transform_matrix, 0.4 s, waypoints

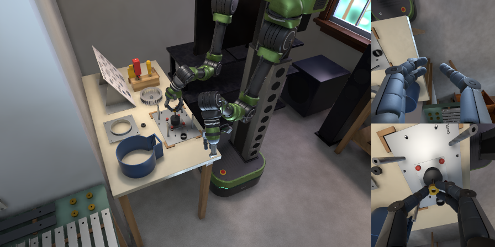R 483 3 929, -3 1 -100, -99 16 3, 11, tips 0 -16 145, 12 13 146, -12 13 146. L 483 421 1029, 0 0 -100, 23 97 0, 25, tips 0 22 146, 12 -20 147, -12 -20 147. Base. Camera 852 984 1867, -29 -64 -71, -91 40 1
right matrix: -0.165 -0.986 -0.025 0.483 -0.986 0.165 0.009 0.003 -0.005 0.027 -1.000 0.929; gripper: 0.011; thumb: 0.000 -0.016 0.145; index: 0.012 0.013 0.146; middle: -0.012 0.013 0.146
left matrix: -0.973 0.230 0.002 0.483 0.230 0.973 -0.002 0.421 -0.002 -0.001 -1.000 1.029; gripper: 0.025; thumb: 0.000 0.022 0.146; index: 0.012 -0.020 0.147; middle: -0.012 -0.020 0.147
base: 0.000 0.000 0.000

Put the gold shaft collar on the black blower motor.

right matrix: -0.165 -0.986 -0.027 0.482 -0.986 0.165 0.005 0.004 -0.001 0.028 -1.000 0.923; gripper: 0.000; thumb: 0.000 -0.009 0.142; index: 0.012 0.007 0.144; middle: -0.012 0.008 0.144
left matrix: -0.971 0.239 0.002 0.483 0.239 0.971 -0.001 0.421 -0.002 0.000 -1.000 1.029; middle: -0.012 -0.021 0.147
base: 0.000 0.000 -0.001
